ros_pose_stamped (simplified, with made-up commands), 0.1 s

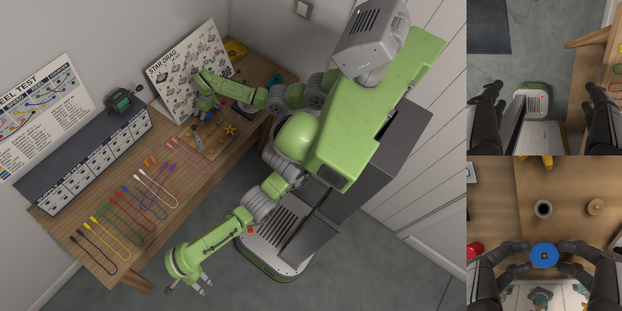R 577 -22 15, 0 1 -100, -1 100 1, 37, tips 19 -27 131, 18 26 130, -18 26 130, -18 -26 130. L 151 567 152, 1 -1 -100, 100 0 1, 126, tips 18 74 147, 18 -74 147, -18 -74 147, -18 74 147. Base. Camera -26 639 1309, 26 -39 -88, -79 -62 4
right_pose: {position: {x: 0.5774, y: -0.0224, z: 0.0146}, orientation: {x: 0.005, y: -1.000, z: -0.004, w: 0.000}}
right_gripper: {position: 0.0368}
right_thumb: {thumb_x: 0.0186, thumb_y: -0.0268, thumb_z: 0.1306}
right_index: {index_x: 0.0184, index_y: 0.0260, index_z: 0.1302}
right_middle: {middle_x: -0.0184, middle_y: 0.0261, middle_z: 0.1304}
right_ring: {ring_x: -0.0184, ring_y: -0.0263, ring_z: 0.1303}
left_pose: {position: {x: 0.1506, y: 0.5670, z: 0.1518}, orientation: {x: 0.707, y: 0.708, z: 0.001, w: 0.005}}
left_gripper: {position: 0.1261}
left_thumb: {thumb_x: 0.0184, thumb_y: 0.0740, thumb_z: 0.1466}
left_index: {index_x: 0.0184, index_y: -0.0741, index_z: 0.1465}
left_middle: {middle_x: -0.0184, middle_y: -0.0741, middle_z: 0.1465}
left_ring: {ring_x: -0.0184, ring_y: 0.0741, ring_z: 0.1465}
base: {forward: 0.0000, left: 0.0000, turn_left: 0.000}

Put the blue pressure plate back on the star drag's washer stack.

right_pose: {position: {x: 0.5779, y: -0.0227, z: 0.0139}, orientation: {x: 0.005, y: -1.000, z: -0.004, w: 0.000}}
right_gripper: {position: 0.0362}
right_thumb: {thumb_x: 0.0186, thumb_y: -0.0254, thumb_z: 0.1306}
right_index: {index_x: 0.0184, index_y: 0.0251, index_z: 0.1302}
right_middle: {middle_x: -0.0184, middle_y: 0.0247, middle_z: 0.1303}
right_ring: {ring_x: -0.0184, ring_y: -0.0254, ring_z: 0.1302}
left_pose: {position: {x: 0.1507, y: 0.5669, z: 0.1518}, orientation: {x: 0.707, y: 0.708, z: 0.001, w: 0.005}}
